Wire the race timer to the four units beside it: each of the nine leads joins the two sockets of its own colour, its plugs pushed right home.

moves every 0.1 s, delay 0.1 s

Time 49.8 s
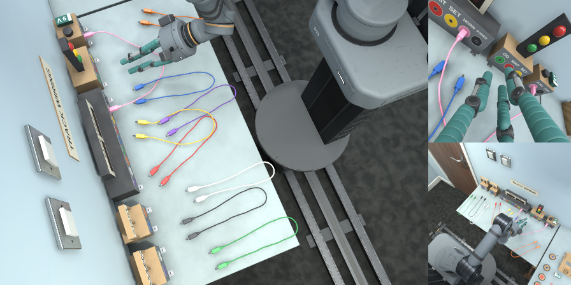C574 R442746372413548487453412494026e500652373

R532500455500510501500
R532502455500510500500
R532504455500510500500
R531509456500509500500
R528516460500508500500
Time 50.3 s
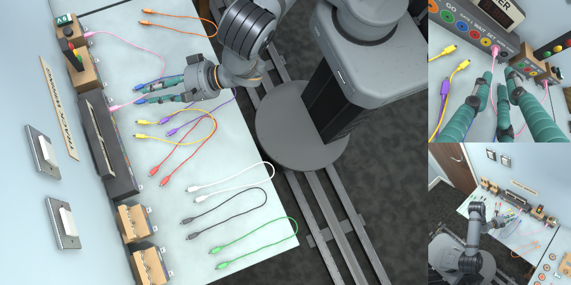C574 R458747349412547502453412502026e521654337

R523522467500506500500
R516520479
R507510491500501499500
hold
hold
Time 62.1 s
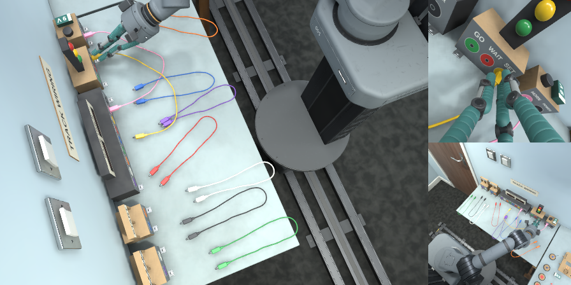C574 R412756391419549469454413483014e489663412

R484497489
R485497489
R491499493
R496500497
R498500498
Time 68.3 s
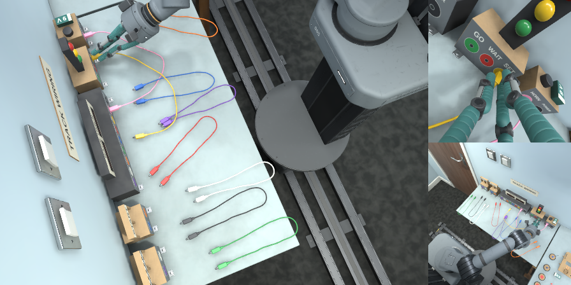C574 R412757391418548468455412483020e489664413

hold
R504496501
R513487504500500501500
R521475505500501501505
R525464498499503500500
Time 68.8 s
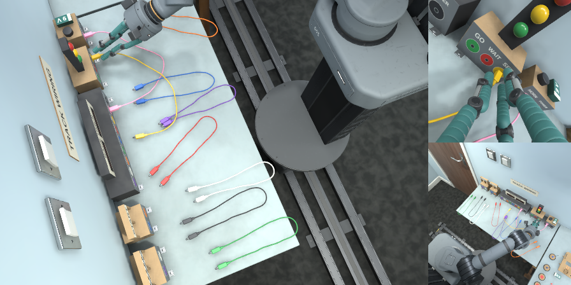C574 R417751392417547469456412483021e491658414

R525463484499505500500
R526475467500507500500
R527489455500508500500
R527497450500509500500
R528500451500509501500
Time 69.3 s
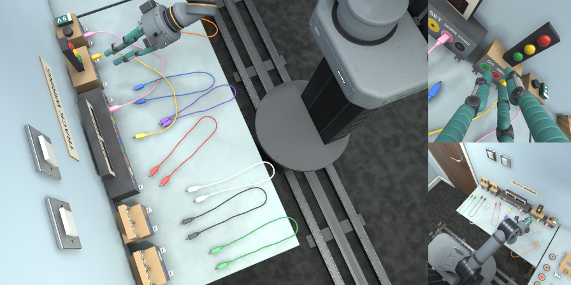C574 R431740375414548479454412490026e495645390

R529500451501510501500
R530500451501510500500
R530500450500510500500
R529501451500511500500
R529501451500511500500
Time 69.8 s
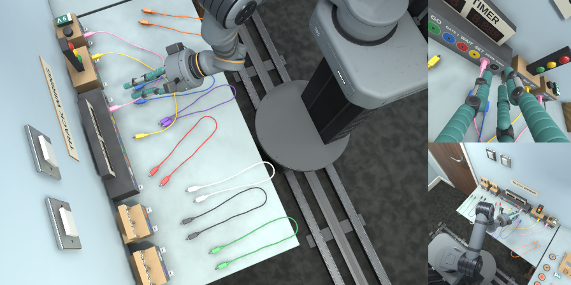C574 R446740350412547495453412497026e510645351

R529506452500509500500
R528517455500508500500
R523528462500508500500
R517535471500506500500
R511532482500504500500
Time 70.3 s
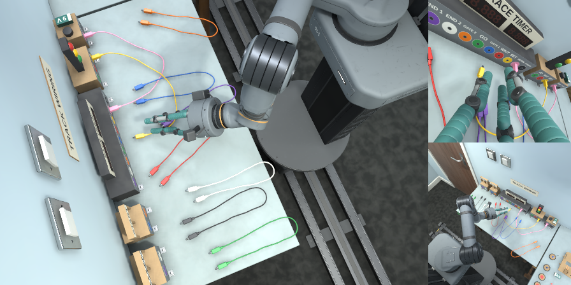C574 R459750328412547508453412504026e525656324

R505517492
hold
hold
R500500501
R496501500500498500500
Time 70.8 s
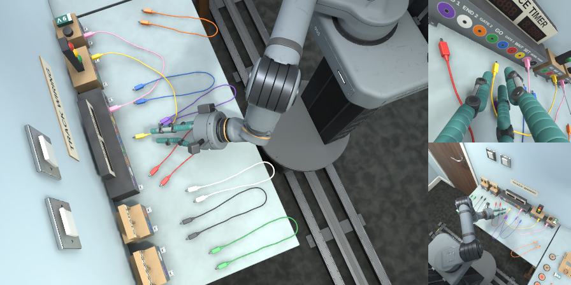C574 R460754327412547509454412505026e527661322

R487504502500493500500
R479506504500488500500
R476508506500485500500
R477510505500483500500
R483513503499485499500
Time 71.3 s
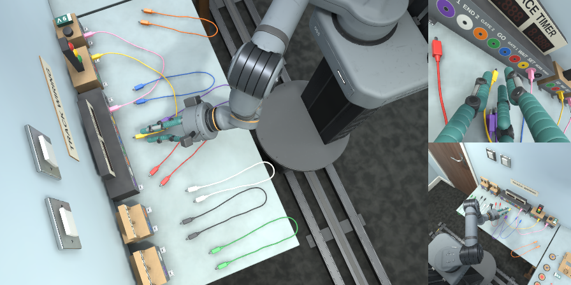C574 R451758328412546491454411495026e516664334

R489515501499488499500
R494512500500492500500
R498508500500495500474
R499504500
hold
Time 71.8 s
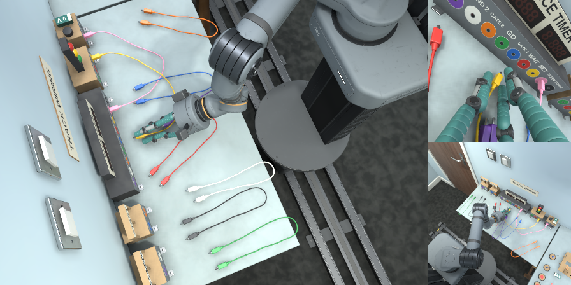C574 R448763328414547479454412489018e510669342

hold
R500501499
hold
hold
hold
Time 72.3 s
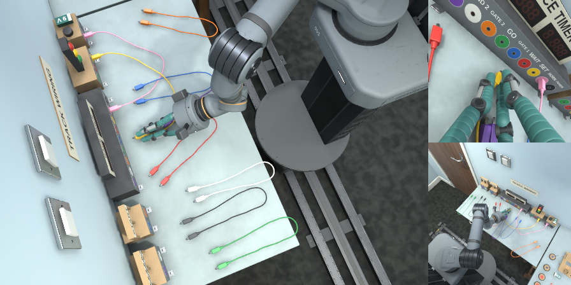C574 R448763329414547480454412489014e510670342

hold
hold
hold
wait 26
R500490501
R500478503
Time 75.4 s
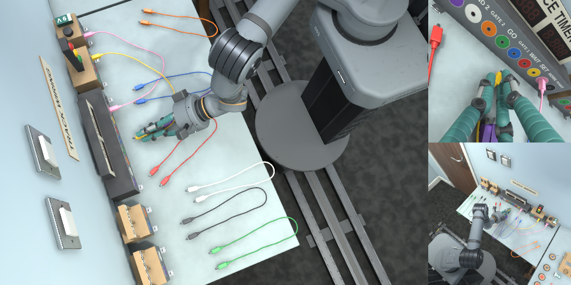C574 R448762328414547479454412489014e510668342

R499466506500498500500
R498462510500496500500
R493468520500494500500
R487480528500493501500
R483501529500493501500
